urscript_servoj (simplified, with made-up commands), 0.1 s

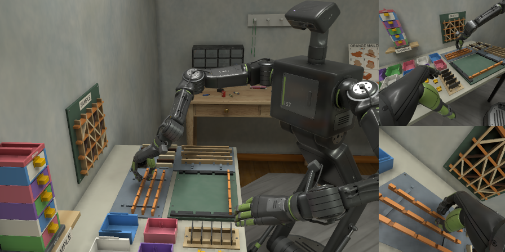R joints 87 29 -111 74 51 -69 98, 635 -242 49, 3 -4 -100, 79 -61 5, 16, tips 15 31 124, 24 62 126, 6 62 126, -10 40 66, -21 39 59. L joints 57 51 -47 66 117 -76 -34, 534 271 146, -26 -46 -85, -70 70 -16, 96, tips 15 12 123, 21 -106 124, 4 -106 125, -13 -107 122, -28 -104 102. Torso joints 416. Base. Camera 1103 816 731, -50 -78 -38, -84 54 -2
right: servoj([1.5259, 0.5124, -1.9366, 1.2916, 0.8891, -1.1997, 1.7138])
right: rq_move(213)
right: set_thumb([0.015, 0.031, 0.124])
right: set_index([0.024, 0.062, 0.126])
right: set_middle([0.006, 0.062, 0.126])
right: set_ring([-0.010, 0.040, 0.066])
right: set_little([-0.021, 0.039, 0.059])
left: servoj([1.0031, 0.8857, -0.8247, 1.1502, 2.0333, -1.3336, -0.5960])
left: rq_move(0)
left: set_thumb([0.015, 0.012, 0.123])
left: set_index([0.021, -0.106, 0.124])
left: set_middle([0.004, -0.106, 0.125])
left: set_ring([-0.013, -0.107, 0.122])
left: set_little([-0.028, -0.104, 0.102])
set_torso([0.416])
set_base([0.000, 0.000, 0.0000])

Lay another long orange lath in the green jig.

right: servoj([1.5086, 0.5019, -1.9326, 1.2421, 0.8840, -1.1696, 1.6947])
right: rq_move(212)
right: set_thumb([0.015, 0.031, 0.125])
right: set_middle([0.006, 0.063, 0.126])
left: servoj([1.0029, 0.8863, -0.8245, 1.1512, 2.0338, -1.3336, -0.5956])
